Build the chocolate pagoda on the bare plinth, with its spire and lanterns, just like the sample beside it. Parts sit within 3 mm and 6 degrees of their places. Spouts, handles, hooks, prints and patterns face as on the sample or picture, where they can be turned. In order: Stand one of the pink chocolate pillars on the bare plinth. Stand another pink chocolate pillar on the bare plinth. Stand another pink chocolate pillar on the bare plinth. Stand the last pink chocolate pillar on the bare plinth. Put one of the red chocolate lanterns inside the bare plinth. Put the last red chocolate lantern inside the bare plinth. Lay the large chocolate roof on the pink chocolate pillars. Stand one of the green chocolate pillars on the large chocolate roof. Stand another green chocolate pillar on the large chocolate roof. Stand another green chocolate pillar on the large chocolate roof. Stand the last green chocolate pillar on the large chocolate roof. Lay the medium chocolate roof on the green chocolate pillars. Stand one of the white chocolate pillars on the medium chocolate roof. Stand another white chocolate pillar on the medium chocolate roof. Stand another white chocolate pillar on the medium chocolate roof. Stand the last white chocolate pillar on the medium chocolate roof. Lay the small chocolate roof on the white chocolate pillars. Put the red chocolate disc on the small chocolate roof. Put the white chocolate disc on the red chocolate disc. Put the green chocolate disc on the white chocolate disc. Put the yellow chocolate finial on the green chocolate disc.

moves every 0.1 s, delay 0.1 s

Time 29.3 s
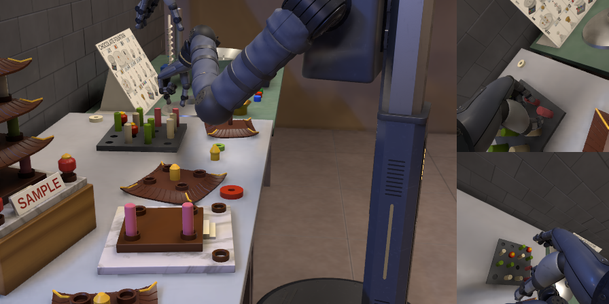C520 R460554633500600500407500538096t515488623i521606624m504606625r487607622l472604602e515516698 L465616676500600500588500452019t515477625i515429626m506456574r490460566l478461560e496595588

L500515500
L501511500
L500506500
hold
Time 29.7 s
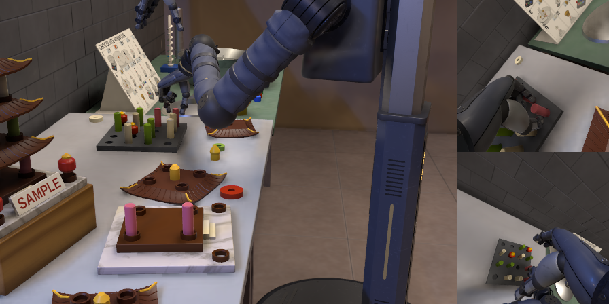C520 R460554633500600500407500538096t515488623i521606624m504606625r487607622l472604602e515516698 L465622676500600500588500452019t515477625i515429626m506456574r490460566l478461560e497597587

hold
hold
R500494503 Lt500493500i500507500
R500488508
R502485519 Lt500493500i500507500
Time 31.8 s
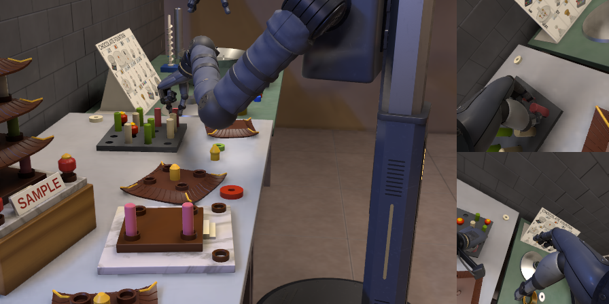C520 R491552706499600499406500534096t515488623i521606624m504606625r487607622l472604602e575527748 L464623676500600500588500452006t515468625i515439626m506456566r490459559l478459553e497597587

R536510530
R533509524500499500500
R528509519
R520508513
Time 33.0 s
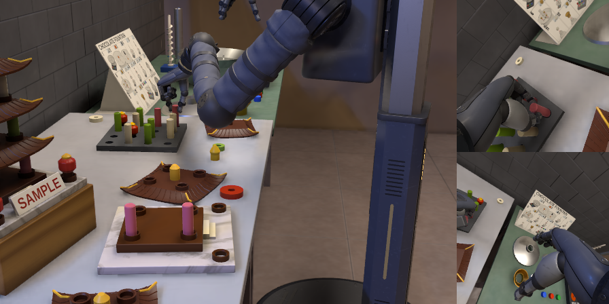C520 R513559724500600500406500533096t515488623i521606624m504606625r487607622l472604602e608533748 L464619675500600500588500452006t515468625i515439626m506455564r490459558l478459553e497597587

L498469493500503500500
R500500500 L496462485500504500500e482487492
L493459475500505500500e471480479
L492460466500507500500e468477469
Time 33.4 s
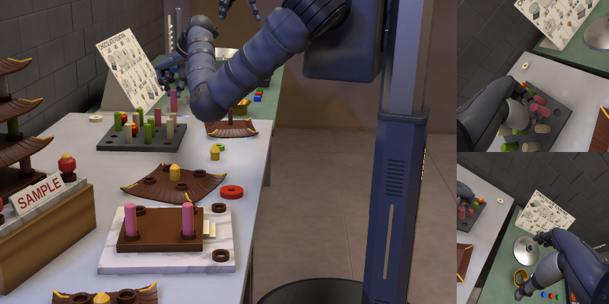C520 R513560724500600500406500533096t515488623i521606624m504606625r487607622l472604602e608533748 L463606671500600500586500449006t515468625i515439626m506455564r490459558l478459553e493593586

L492465459500509500500e475483463
L492470454500511499500
L492475451499512499500
L493479449499512500500
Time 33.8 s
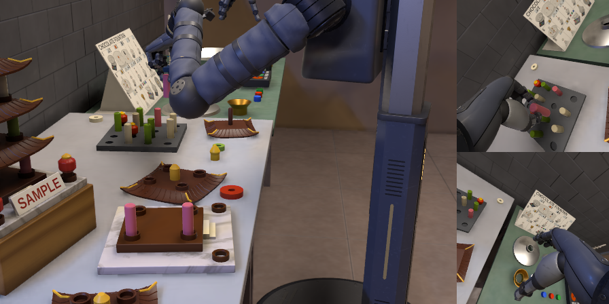C520 R513560724500600500406500533096t515488623i521606624m504606625r487607622l472604602e608533748 L460593656500600501579501439006t515468625i515439626m506455564r490459558l478459553e482586571

L495484448500512500500
L497486447500512499500
L498488446499512499500
L499491445499511500500
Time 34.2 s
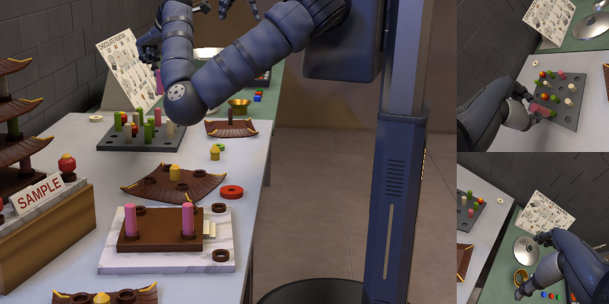C520 R513560724500600500406500533096t515488623i521606624m504606625r487607622l472604602e608533748 L458584631500600500565500424006t515468625i515439626m506455564r490459558l478459553e481584551

L500494445500510500500
L501495445500510499500
L503497445500508499500
L504499445500507500500
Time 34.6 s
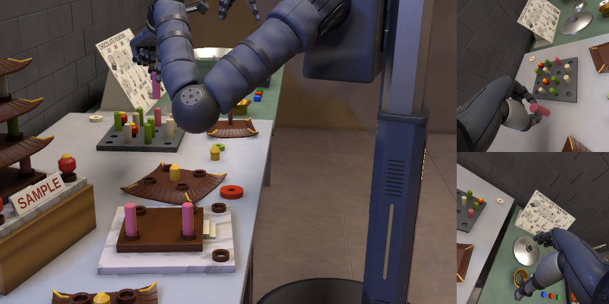C520 R513560724500600500406500533096t515488623i521606624m504606625r487607622l472604602e608533748 L459581607500600500553501415006t515468625i515439626m506455564r490459558l478459553e488580527

L506501446499505500500
L507502446499504499500e540482451
L508504448e544487459
L508505451500501500500e545498471
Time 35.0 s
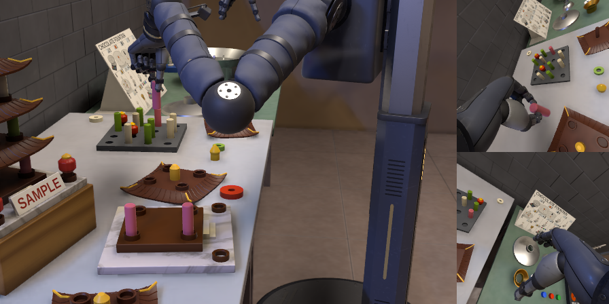C520 R513559724500600500406500533096t515488623i521606624m504606625r487607622l472604602e608533748 L462582584500600500547500412006t515468625i515439626m506455564r490459558l478459553e503573504

L510506451e546514484
L511508448e547522492
L512511446499497499500e547523498
L514513446499496499500e546524503
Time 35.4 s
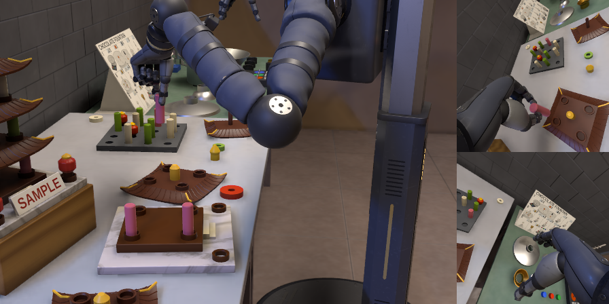C520 R513560724500600500406500533096t515488623i521606624m504606625r487607622l472604602e608533748 L466584566499600501546501411006t515468625i515439626m506455564r490459558l478459553e523577496

L516515448499496499500
L517517449499497499500
L518519450499497499500
L519521451500497499500
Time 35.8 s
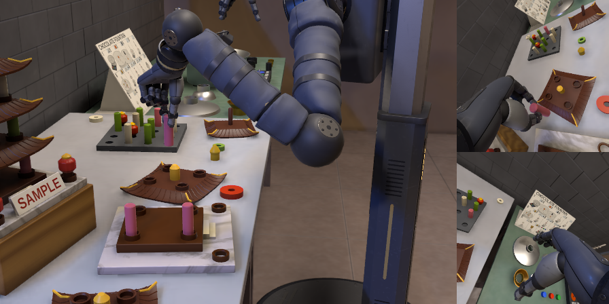C520 R513560724500600500406500533096t515488623i521606624m504606625r487607622l472604602e608533748 L473591541499600500551501414006t515468625i515439626m506455564r490459558l478459553e542586498

L519524454500497499500e539506508
L519527458e539497502
L517527465499499499500e533497503
L514526474
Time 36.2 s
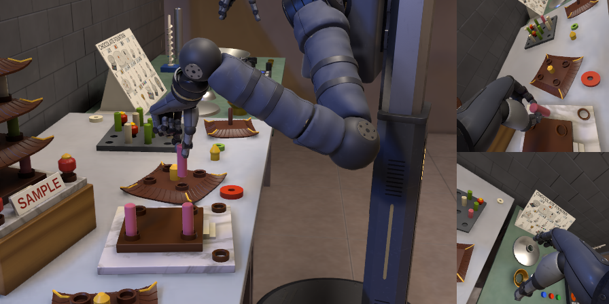C520 R513559724500600500406500533096t515488623i521606624m504606625r487607622l472604602e608533748 L480599524499600501553501415006t515468625i515439626m506455564r490459558l478459553e559589501

L509522485
L504517492
L501510497t502491498i501508498r500499499
hold
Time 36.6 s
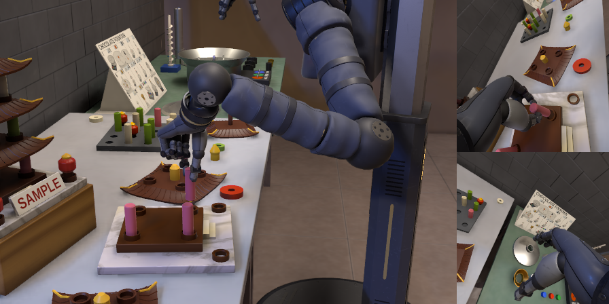C520 R513559724500600500406500533096t515488623i521606624m504606625r487607622l472604602e608533748 L484609516500600500553500415006t515468625i515439626m506455564r490459558l478459553e566590504

hold
hold
hold
L500501500
L499503499
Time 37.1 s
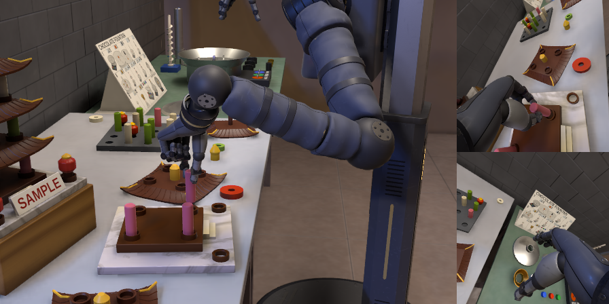C520 R513560724500600500406500533096t515488623i521606624m504606625r487607622l472604602e608533748 L484610516500600500553500415006t516468625i515438626m506455564r490458557l478459553e566590504

L499506499
L499508500
L500509500
L500509500
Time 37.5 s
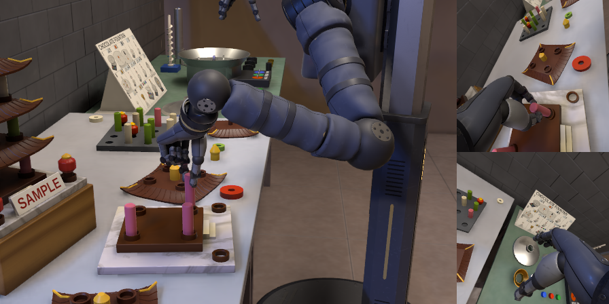C520 R513560724500600500406500533096t515488623i521606624m504606625r487607622l472604602e608533748 L484612516500600500553500415006t516468625i515438626m506455564r490458557l478459553e566591505

L500508500
L500506500
hold
hold
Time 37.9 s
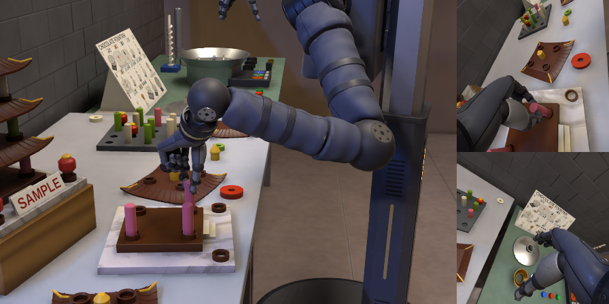C520 R513559724500600500406500533096t515488623i521606624m504606625r487607622l472604602e608533748 L484615516500600500553500415006t516468625i515438626m506455564r490458557l478459553e567591506

hold
L500501500t500496499i501505499
Lt500499500i500501500
Lt500502500i500498500
L500499500t500503500i499497500
L500494500t500504500i499496500
L500489500t500507500i500493500m500500502r500500502l500500502
L500484501i500494499m500499504
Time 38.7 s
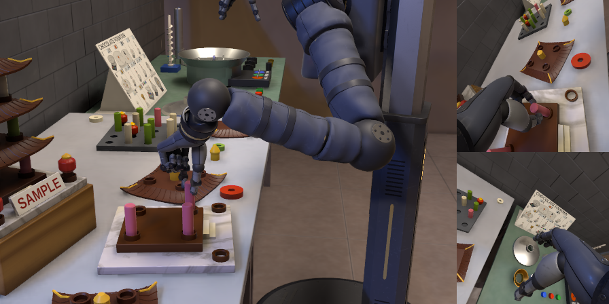C520 R513560724500600500406500533096t515488623i521606624m504606625r487607622l472604602e608533748 L484615516500600500553500415011t516471625i515435626m506455564r490458557l478459553e567591506

L498480504500501500500t499504499m500500504r500502506l501503503
L492475514i500499500m500499504l501502503
L486473525501502499500m500502505r500500504l501501503
L481476536501504498500r500500502l500500502
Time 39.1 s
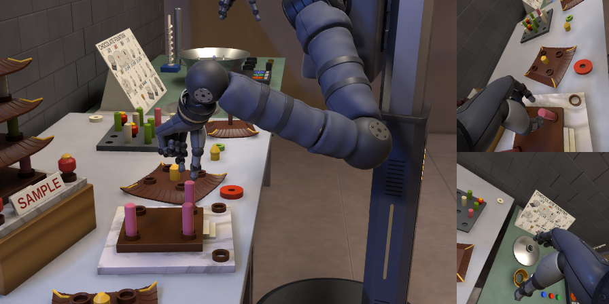C520 R513559724500600500406500533096t515488623i521606624m504606625r487607622l472604602e608533748 L483606519500600500553500415020t515477624i515429625m506455569r490460562l479461556e564589503

L478480542501504498500m500501504r500500502l500500502
L478483547501505499500
L479486548501505499500r500500502l500500502
L479489549501506498500
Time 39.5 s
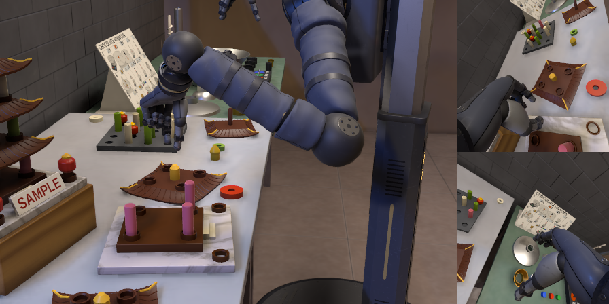C520 R513560724500600500406500533096t515488623i521606624m504606625r487607622l472604602e608533748 L474597536503600501547499412019t515477624i515429626m507457574r490460565l479461559e549586497

L479491550501506498500
L480492550502506498500
L482494548502506498500
L484496544502506498500
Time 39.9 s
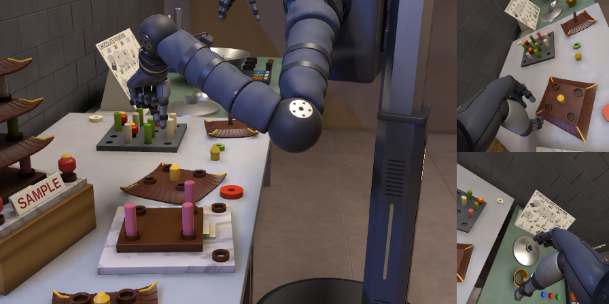C520 R513559724500600500406500533096t515488623i521606624m504606625r487607622l472604602e608533748 L466593554506600501540498408019t515477624i515429626m507457574r490459566l479461560e529577494

L486498540502505499500
L487499536502504499500
L488499536501504499500
L487500541501504499500
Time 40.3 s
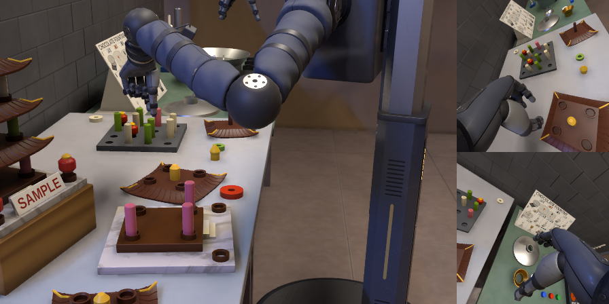C520 R513559724500600500406500533096t515488623i521606624m504606625r487607622l472604602e608533748 L459592574509600501532498405019t515477624i515429626m507457574r490459566l479461560e512567495

L487501547502505498500
L487502552502505498500
L487502553501505498500
L489503554501505498500
